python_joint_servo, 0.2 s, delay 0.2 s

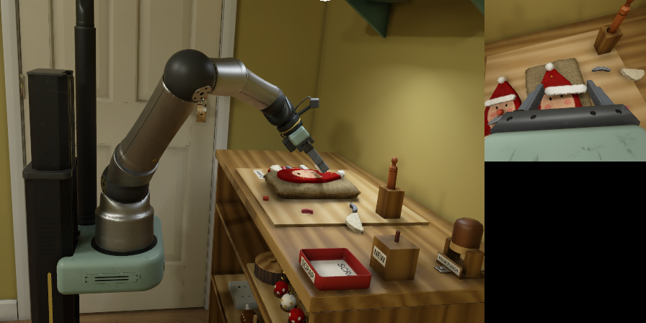R joints -112 -42 -78 122 -87 60 -100, 556 16 100, 67 -13 -73, -18 -98 0, 85. Torso joints 375. Camera 75 -1113 404, 22 94 -25, 98 -21 7
arm.servo_j([-1.947, -0.735, -1.362, 2.122, -1.526, 1.042, -1.743])
arm.gripper.move(0.085)
torso.move(0.375)

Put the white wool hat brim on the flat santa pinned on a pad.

arm.servo_j([-1.973, -0.791, -1.348, 2.102, -1.524, 0.983, -1.897])
arm.gripper.move(0.082)
